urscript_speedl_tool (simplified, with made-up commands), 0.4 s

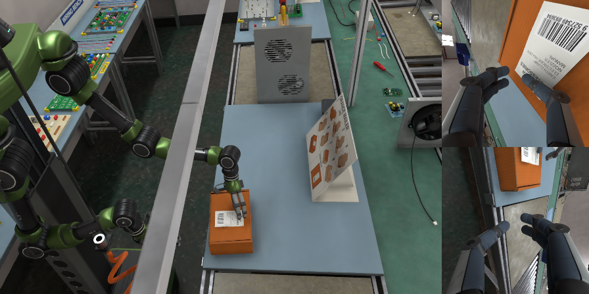R -298 1181 754, 77 64 0, 64 -77 0, 18, tips 0 -18 145, 12 17 147, -12 17 146. L -60 1233 900, 17 63 -76, -25 77 59, 20, tips 0 20 146, 12 -18 146, -12 -18 146. Base. Camera 1342, -8 69 72, 99 11 0

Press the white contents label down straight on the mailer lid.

right: speedl(in_tool([0.002, -0.002, 0.003, 0.00, 0.00, 0.00]), a=5)
right: rq_move(218)
right: set_thumb([0.000, 0.000, 0.000])
right: set_index([0.000, 0.000, 0.000])
right: set_middle([0.000, 0.000, 0.000])
left: speedl(in_tool([0.000, 0.000, 0.000, 0.00, 0.00, 0.00]), a=5)
left: rq_move(183)
left: set_thumb([0.000, -0.001, -0.003])
left: set_index([0.000, 0.000, 0.000])
left: set_middle([0.000, 0.000, 0.000])
set_base([0.000, 0.000, 0.000])
